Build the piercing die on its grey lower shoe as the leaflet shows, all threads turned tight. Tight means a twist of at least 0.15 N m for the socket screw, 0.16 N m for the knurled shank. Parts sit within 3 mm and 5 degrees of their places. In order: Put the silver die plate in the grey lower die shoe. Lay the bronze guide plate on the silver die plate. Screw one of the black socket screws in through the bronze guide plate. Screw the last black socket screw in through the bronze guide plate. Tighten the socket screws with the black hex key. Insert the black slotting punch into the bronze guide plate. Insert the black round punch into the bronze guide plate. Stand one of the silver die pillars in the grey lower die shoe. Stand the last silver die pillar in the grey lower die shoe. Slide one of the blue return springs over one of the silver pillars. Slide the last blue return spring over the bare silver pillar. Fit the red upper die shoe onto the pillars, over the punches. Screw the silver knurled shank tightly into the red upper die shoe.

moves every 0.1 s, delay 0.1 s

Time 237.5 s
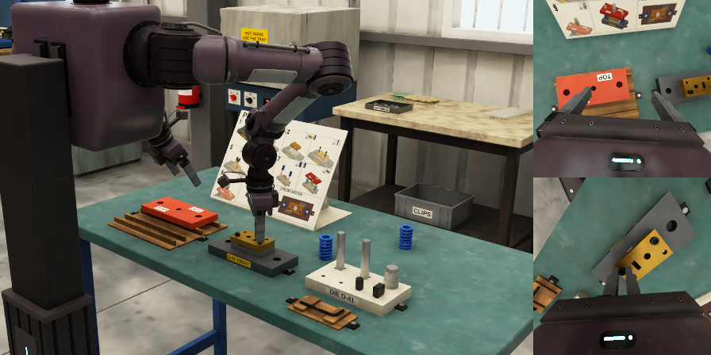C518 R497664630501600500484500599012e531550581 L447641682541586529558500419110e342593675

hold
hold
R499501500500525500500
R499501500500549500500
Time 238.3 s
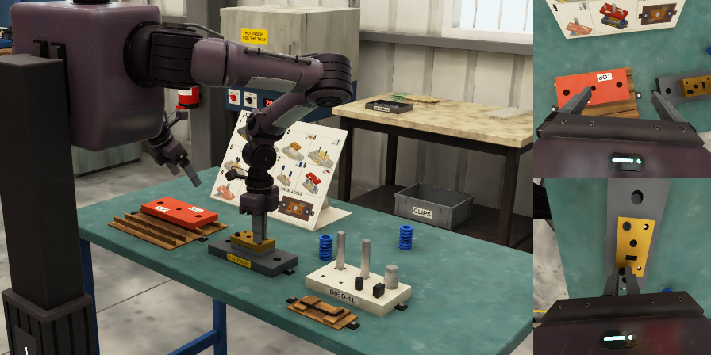C518 R497664630501600499560500580012e531556578 L447641682541586530558500419110e342593675

R499500500500559500500
R499500500501558500500
R499500500501558500500
R499500500500559500500
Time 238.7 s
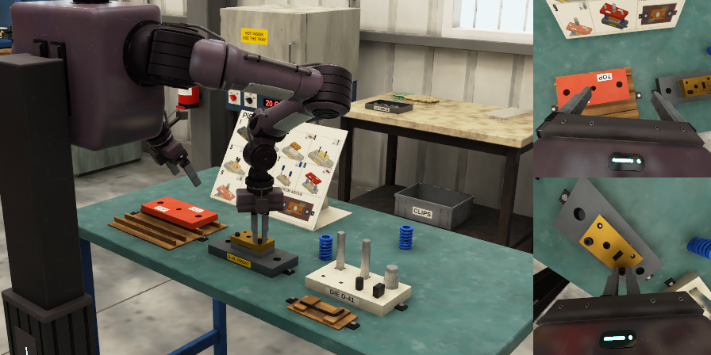C518 R497664630500600499600500504012e530561574 L447641682541586529558500419110e342592675

R499500500500558500500e498510496
R499500500500558500500
R499500500500558500500
R499500500500558500500
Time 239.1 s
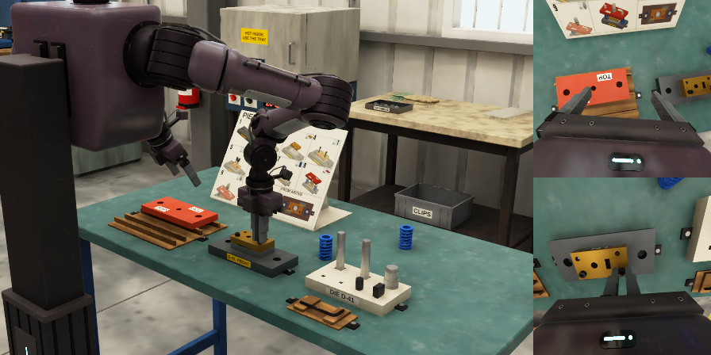C518 R497664630499600499566500425012e530565571 L447641682541586529558500419110e342593675

R499500501500559500500
R499500501500558500500e497508498
R499500501500558500500
R499500501500558500500
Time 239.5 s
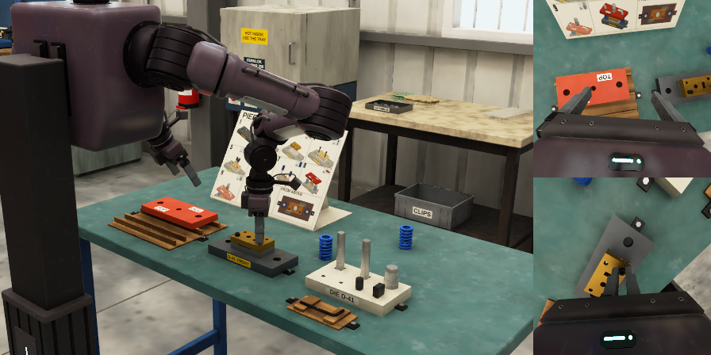C518 R497664630499600500483500401012e529570568 L447640682541586530558500419110e342593675

R499500501500558500500
R499500501500558500500e499503500
R499500501500559500500e500499502
R499500501500559500500e499501502
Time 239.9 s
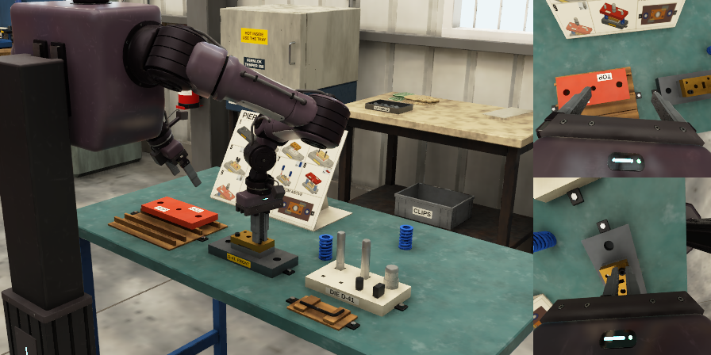C518 R497664630500600500413500451012e527573567 L447641682541586530558500419110e342593675

R500500500500558500500e500499502
R500500500500554500500
R499500500500533500500
R499500501501512500500
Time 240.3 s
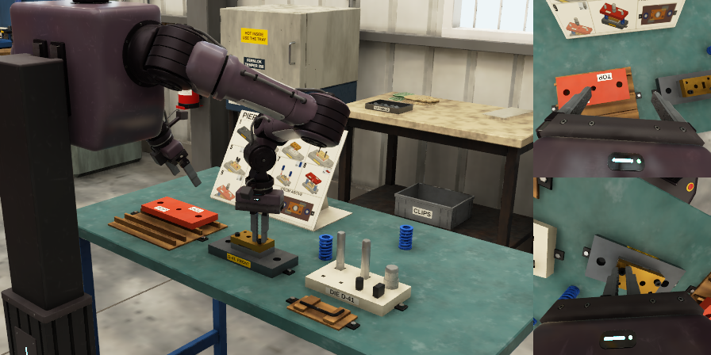C518 R497664630500600500406500534012e527573567 L447641682541586530558500419110e342593675

hold
hold
R499499500500500500500
hold
hold
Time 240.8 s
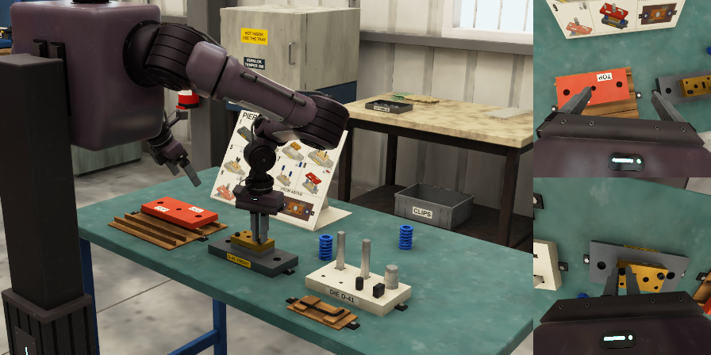C518 R497664630500600500411500545012e527574567 L447641682541586529558500419110e342593675

hold
R499499499500500500500
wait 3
R499499499500500500510
R499499499500500500508
hold
hold
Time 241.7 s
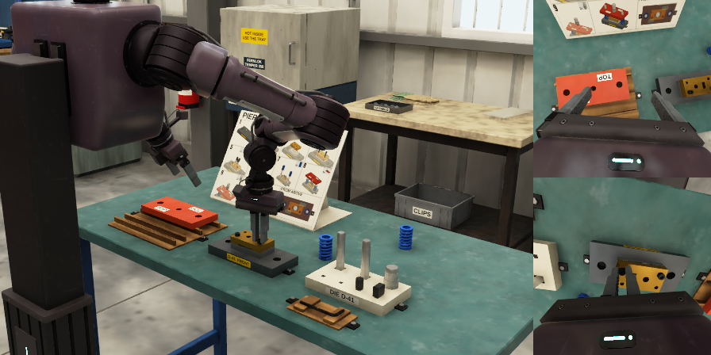C518 R497664630500600500411500545012e527574566 L447641682541586529558500419110e342593675

hold
hold
hold
R500500500501483500500
R500499501501459500500
